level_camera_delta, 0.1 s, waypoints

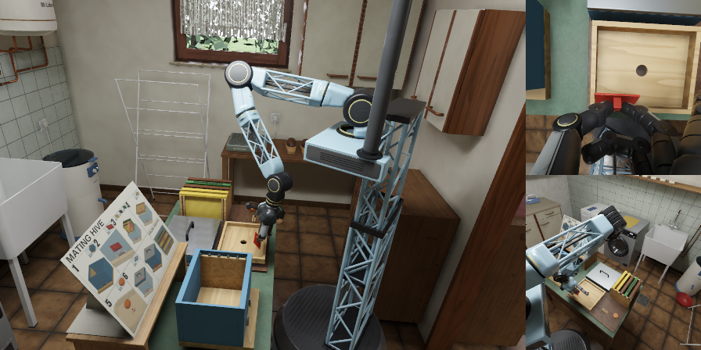R 37 878 1163, -23 97 2, 7 0 100, 9, tips 0 -11 175, 30 126 155, 0 21 176, -30 -25 119. Camera 1012, 2 45 89, 100 -6 0

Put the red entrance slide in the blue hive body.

R525505426501500508491t500509496i500500500m500490497r500500500
